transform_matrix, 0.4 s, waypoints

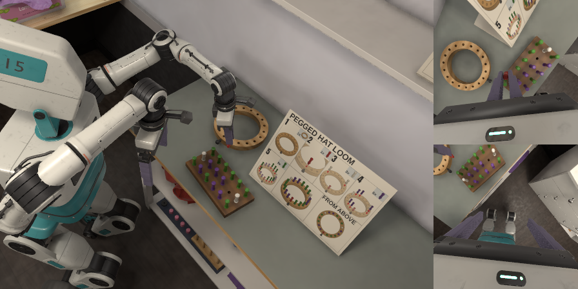R 372 -25 316, 0 0 -100, 0 -100 0, 128. L 553 239 152, 18 1 -98, 5 -100 0, 14. Base. Camera 590 -592 1178, -6 61 -79, 98 19 8
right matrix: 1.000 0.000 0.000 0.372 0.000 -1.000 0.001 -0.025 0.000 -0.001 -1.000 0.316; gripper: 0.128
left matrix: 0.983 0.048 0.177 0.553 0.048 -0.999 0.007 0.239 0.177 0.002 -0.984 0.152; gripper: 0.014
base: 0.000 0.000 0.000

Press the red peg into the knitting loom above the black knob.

right matrix: 1.000 0.000 0.000 0.372 0.000 -1.000 0.000 -0.025 0.000 0.000 -1.000 0.316
left matrix: 0.960 0.223 0.169 0.524 0.221 -0.975 0.036 0.349 0.173 0.003 -0.985 0.127; gripper: 0.000
